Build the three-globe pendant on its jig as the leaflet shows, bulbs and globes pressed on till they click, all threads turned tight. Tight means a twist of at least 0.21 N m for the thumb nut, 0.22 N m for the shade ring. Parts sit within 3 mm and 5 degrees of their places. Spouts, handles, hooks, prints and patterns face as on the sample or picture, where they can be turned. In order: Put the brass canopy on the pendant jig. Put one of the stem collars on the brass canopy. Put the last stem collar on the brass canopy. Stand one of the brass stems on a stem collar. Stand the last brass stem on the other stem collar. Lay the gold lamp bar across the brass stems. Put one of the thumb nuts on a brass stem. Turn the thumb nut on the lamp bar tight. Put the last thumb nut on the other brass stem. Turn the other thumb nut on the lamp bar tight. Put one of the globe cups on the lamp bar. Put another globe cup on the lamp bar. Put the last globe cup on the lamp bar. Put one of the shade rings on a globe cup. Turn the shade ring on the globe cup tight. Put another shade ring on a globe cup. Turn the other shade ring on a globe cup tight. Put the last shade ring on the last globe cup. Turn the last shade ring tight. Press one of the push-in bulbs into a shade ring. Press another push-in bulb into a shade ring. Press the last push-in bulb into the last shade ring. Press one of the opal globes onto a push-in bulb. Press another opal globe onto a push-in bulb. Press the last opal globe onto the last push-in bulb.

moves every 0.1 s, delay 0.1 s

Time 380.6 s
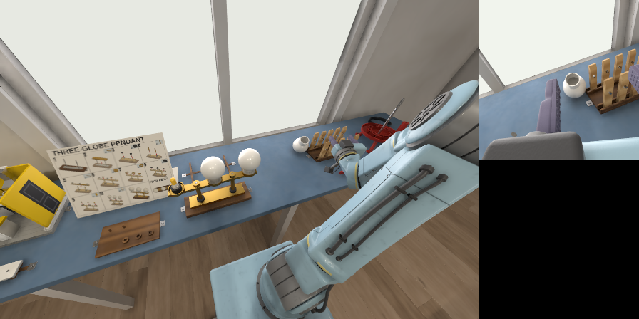C544 R594598379498499600600498502067e573530289

R501499507500504493500
R501505515500509483500
R502512522499515475500
R501517525496519470500
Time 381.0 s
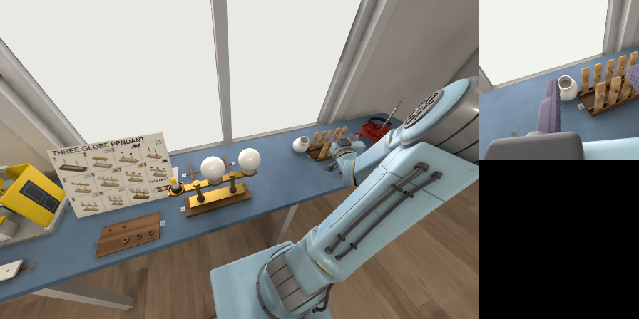C544 R594599384508499600598480492067e572531295

R502518523493520467500
R502518521491521466500
R503518521488522465500
R502518521485523464500
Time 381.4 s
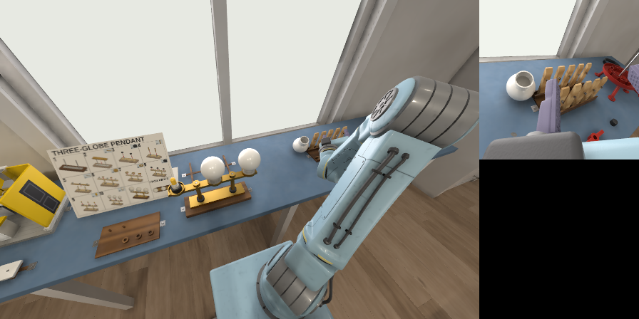C544 R595606394537499593571435471067e568535311

R503518520481524464500
R503519520477526465500e478520543
R502519519474526468500e476522541
R502520518471526470500e474524541
